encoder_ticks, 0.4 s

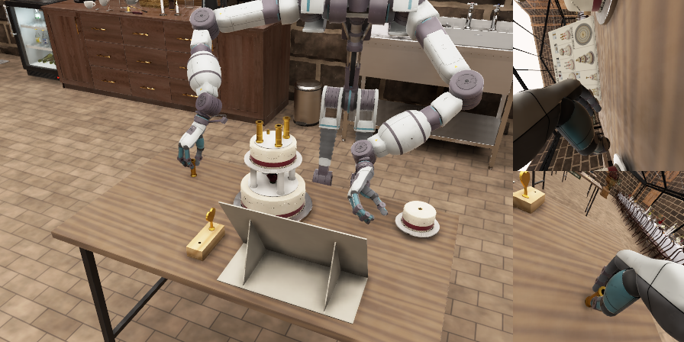R joints 61 78 -84 99 31 -47 86, 587 -599 822, 0 0 -100, 83 -56 0, 11, tips 22 40 153, 30 72 155, 6 72 155. L joints 72 31 -103 88 -15 -68 45, 785 143 815, 59 64 -50, -77 63 -9, 62, tips 21 -17 153, 30 -99 154, 5 -100 154. Torso joints 551. Base. Camera 2127 46 1750, -84 -20 -51, -23 97 -1
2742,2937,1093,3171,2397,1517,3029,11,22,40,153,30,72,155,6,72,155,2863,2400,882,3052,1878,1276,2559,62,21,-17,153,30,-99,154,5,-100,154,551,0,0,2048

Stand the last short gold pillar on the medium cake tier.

2763,2959,1115,3214,2432,1477,2998,0,23,51,151,30,68,153,6,66,153,2863,2400,882,3053,1878,1276,2559,62,21,-17,153,30,-99,154,6,-100,154,551,0,0,2048
